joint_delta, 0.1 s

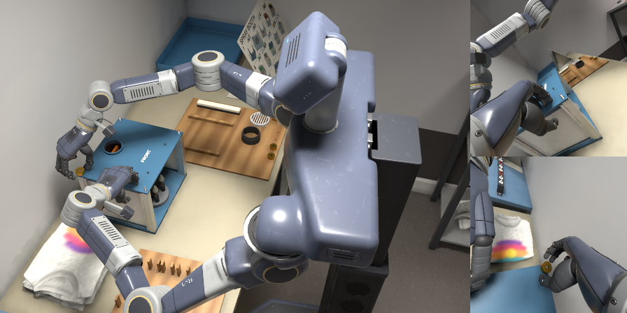R joints 27 82 -87 53 96 -53 -24, 670 -122 1013, 0 0 -100, 71 71 0, 34, tips 15 22 124, 24 71 125, 6 71 126, -10 40 66, -21 39 60. L joints 14 58 -62 61 105 -68 -71, 511 -87 1000, -5 -42 -91, 13 90 -42, 34, tips 15 -22 124, 21 -71 125, 4 -71 125, -12 -72 121, -27 -73 109. Torso joints 648. Base. Camera 66 735 2055, 13 -68 -72, -98 -18 0

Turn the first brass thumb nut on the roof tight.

R498499503495503497491501t500500500i500499500m500500500r500500499l500500500 L497500496493495500501499t500500500i500500500m500502501r500500500l500500500 B500500500
